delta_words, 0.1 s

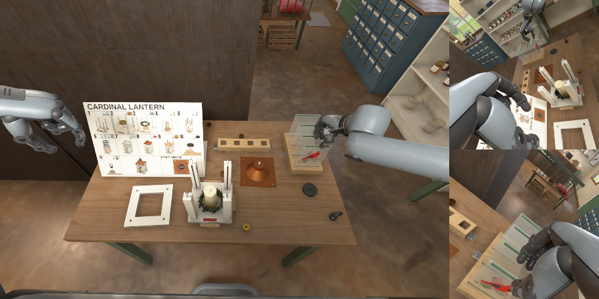R 332 552 459, -1 100 0, 2 0 100, 24, tips 17 26 123, 25 67 124, 6 67 125, -13 40 67. L -326 328 267, 0 100 0, -87 0 -49, 20, tips 17 -21 123, 26 -72 124, 6 -43 75, -13 -40 67. Base. Head 1 53. Camera 1599, 0 80 60, 100 0 0

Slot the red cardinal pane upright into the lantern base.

R left 1 down 19 tipaway 0 close 7t500504500i500496500m500494499r500500500 L right 0t500500500i500500500m500499499r500500499 B500500500
